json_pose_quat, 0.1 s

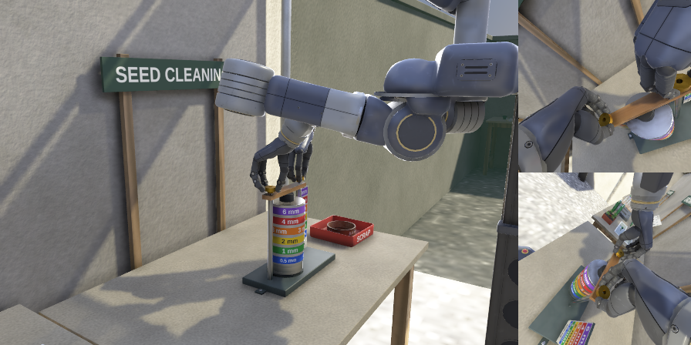R 461 -80 280, 0 0 -100, -8 100 0, 21, tips 15 29 124, 21 65 125, 3 65 126, -13 58 121, -28 61 109. L 464 67 279, -1 1 -100, -100 -8 1, 20, tips 16 -30 124, 21 -64 126, 4 -67 125, -13 -59 122, -28 -62 109. Base. Camera -139 1008 561, 55 -81 -21, -83 -56 0
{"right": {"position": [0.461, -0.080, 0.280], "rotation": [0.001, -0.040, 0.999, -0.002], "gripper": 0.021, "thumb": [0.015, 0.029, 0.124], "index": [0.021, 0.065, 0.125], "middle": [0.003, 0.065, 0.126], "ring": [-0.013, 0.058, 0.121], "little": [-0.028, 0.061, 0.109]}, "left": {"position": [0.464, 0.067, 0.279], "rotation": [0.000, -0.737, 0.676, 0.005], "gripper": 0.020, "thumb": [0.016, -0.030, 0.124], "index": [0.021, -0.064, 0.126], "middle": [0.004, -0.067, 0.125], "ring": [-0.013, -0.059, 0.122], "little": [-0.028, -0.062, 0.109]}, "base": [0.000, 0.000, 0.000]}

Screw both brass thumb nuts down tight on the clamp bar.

{"right": {"position": [0.461, -0.079, 0.280], "rotation": [0.000, 0.170, 0.986, 0.000], "gripper": 0.006, "thumb": [0.017, 0.045, 0.119], "index": [0.020, 0.057, 0.123], "middle": [0.004, 0.058, 0.123], "ring": [-0.013, 0.059, 0.121], "little": [-0.028, 0.060, 0.109]}, "left": {"position": [0.463, 0.068, 0.280], "rotation": [-0.001, -0.575, 0.818, 0.001], "gripper": 0.006, "thumb": [0.016, -0.045, 0.119], "index": [0.020, -0.053, 0.122], "middle": [0.004, -0.062, 0.124], "little": [-0.027, -0.061, 0.109]}}
